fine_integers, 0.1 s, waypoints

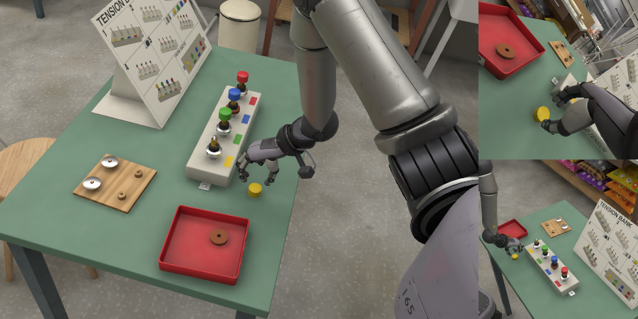R 238 -418 46, 0 0 -100, 94 -34 0, 36, tips 13 15 105, 20 64 105, 5 63 105, -8 33 56. Base. Camera 399 200 724, -13 -70 -70, -99 9 10
23812,-41844,4558,25730,18003,20,3581,1271,1508,10452,2014,6369,10548,502,6330,10540,-801,3331,5568,0,0,0

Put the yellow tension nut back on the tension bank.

23850,-41824,4088,25695,17980,63,3541,1290,1435,10447,2012,6315,10540,499,6336,10536,-803,3330,5489,-10,9,-4
